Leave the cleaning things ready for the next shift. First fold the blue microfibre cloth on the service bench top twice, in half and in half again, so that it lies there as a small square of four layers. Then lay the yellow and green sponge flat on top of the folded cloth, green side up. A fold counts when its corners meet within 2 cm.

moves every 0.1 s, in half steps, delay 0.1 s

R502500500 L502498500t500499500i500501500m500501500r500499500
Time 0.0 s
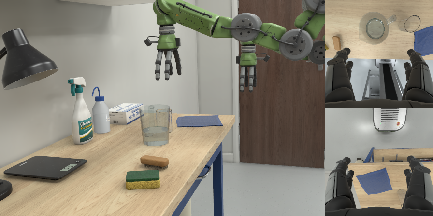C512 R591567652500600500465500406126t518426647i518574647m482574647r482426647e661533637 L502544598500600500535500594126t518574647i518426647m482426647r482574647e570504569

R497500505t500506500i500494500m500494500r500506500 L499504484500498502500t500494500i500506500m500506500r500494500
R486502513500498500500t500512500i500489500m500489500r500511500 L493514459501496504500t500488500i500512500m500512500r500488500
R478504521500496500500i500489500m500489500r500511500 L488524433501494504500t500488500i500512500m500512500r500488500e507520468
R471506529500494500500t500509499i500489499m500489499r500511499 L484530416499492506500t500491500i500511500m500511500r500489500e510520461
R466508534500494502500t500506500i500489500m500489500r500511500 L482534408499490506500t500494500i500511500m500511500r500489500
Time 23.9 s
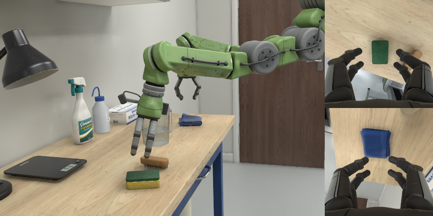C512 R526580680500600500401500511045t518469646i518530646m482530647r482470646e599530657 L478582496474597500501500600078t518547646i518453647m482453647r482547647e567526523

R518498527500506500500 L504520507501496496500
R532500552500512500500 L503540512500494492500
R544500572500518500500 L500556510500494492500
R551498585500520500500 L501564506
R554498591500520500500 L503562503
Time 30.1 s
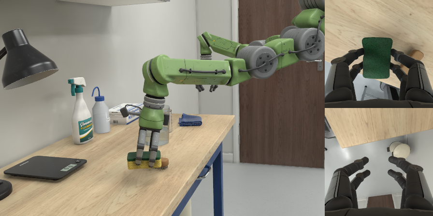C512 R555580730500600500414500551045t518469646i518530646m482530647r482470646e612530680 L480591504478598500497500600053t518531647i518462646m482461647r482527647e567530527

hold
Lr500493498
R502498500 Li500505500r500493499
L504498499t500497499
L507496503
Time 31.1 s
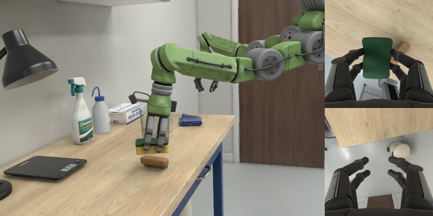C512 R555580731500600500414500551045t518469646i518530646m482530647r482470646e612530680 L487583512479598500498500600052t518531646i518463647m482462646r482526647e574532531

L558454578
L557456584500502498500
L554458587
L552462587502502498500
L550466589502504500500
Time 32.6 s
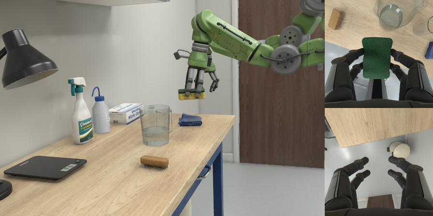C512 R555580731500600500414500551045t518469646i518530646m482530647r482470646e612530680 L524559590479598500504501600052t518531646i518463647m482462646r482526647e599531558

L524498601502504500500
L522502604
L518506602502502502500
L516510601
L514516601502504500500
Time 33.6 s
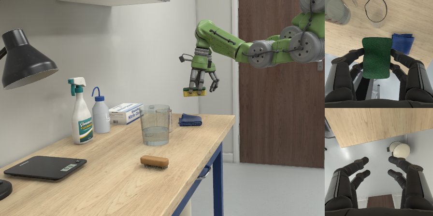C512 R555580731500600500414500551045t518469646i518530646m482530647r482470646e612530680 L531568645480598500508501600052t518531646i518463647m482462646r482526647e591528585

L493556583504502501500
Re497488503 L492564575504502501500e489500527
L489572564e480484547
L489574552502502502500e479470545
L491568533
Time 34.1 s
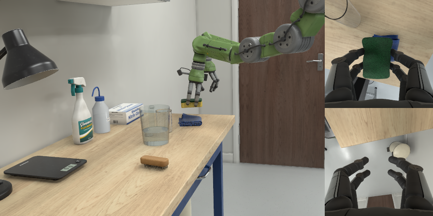C512 R555580731500600500414500551045t518469646i518530646m482530647r482470646e612529679 L529585667480598501510501600052t518531646i518463647m482462646r482526647e586525601

L493560516
L497550505
L500536498
L499518496
hold
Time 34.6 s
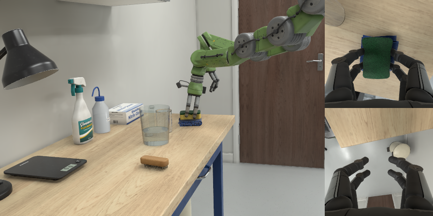C512 R555580731500600500414500551045t518469646i518530646m482530647r482470646e612530679 L528599671479598502510501599052t518531646i518463647m482462646r482526647e583520607

hold
hold
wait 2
L503498493
L502498489
L502498489
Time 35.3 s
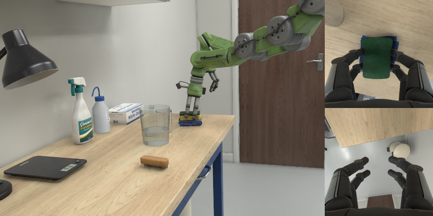C512 R555580731500600500414500551045t518469646i518530646m482530647r482470646e612530680 L527599671479598502510500599052t518531646i518463647m482462646r482526647e583521606

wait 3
Lt500498500
Lt500501500i500503500m500503500r500498499
Lt500508500i500497500m500497500r500509500
Lt500514500i500492500m500493500r500518500
Lt500513500i500492500m500492500r500518499
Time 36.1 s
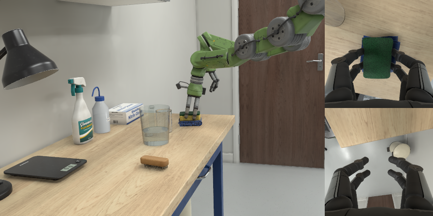C512 R555580731500600500414500551045t518469646i518530646m482530647r482470646e612530680 L527600670479598502510500599062t518538646i518460647m482459647r482535647e583521606

Li500493500m500493500r500515499
Li500497500m500497500r500507499
Lr500502500
L503496495r500499500
L503484493
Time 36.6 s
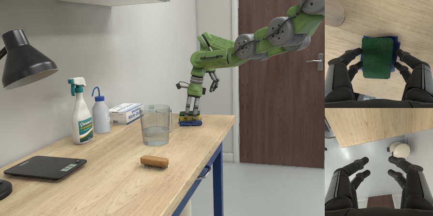C512 R555580731500600500414500551045t518469646i518530646m482530647r482470646e612530680 L527600671479598502510500599076t518546646i518454647m482454647r482547646e583521606

L503470493
L506452490
L511436485
L519426475
L525424466
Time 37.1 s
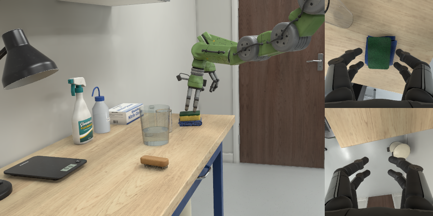C512 R555580731500600500414500551045t518469646i518530646m482530647r482470646e612530680 L528588669479598503510500599076t518546646i518454647m482454647r482547646e585523603

L532432458
L536444451
L535460454
L529474463
L518486478
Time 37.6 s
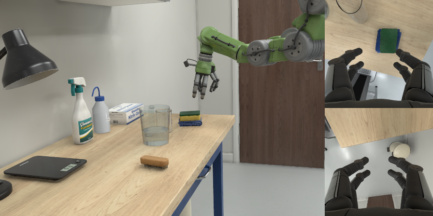C512 R555580731500600500414500551045t518469646i518530646m482530647r482470646e612530680 L537573658479598503510499599076t518546646i518454647m482454647r482547646e592527594

hold
hold
hold
hold
hold
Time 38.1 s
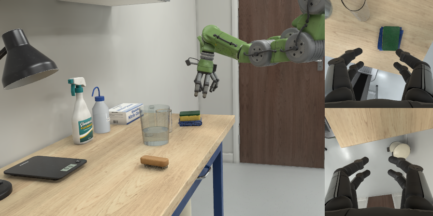C512 R555580731500600500414500551045t518469646i518530646m482530647r482470646e612530680 L538572657479598502510500599076t518546646i518454647m482454647r482547646e593528592

hold
hold
hold
hold
hold
hold
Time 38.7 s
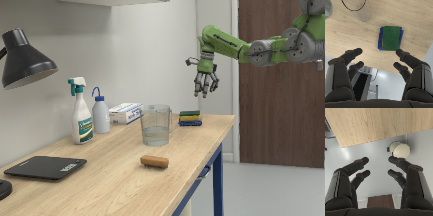C512 R555580731500600500414500551045t518469646i518530646m482530647r482470646e612530680 L538572656479598502510500599076t518546646i518454647m482454647r482547646e593528592

hold
hold
hold
hold
hold
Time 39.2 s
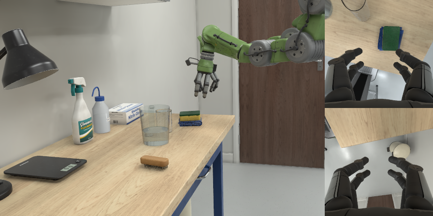C512 R555580731500600500414500551045t518469646i518530646m482530647r482470646e612530680 L538572656479598502510500599076t518546646i518454647m482454647r482547646e593528592

done
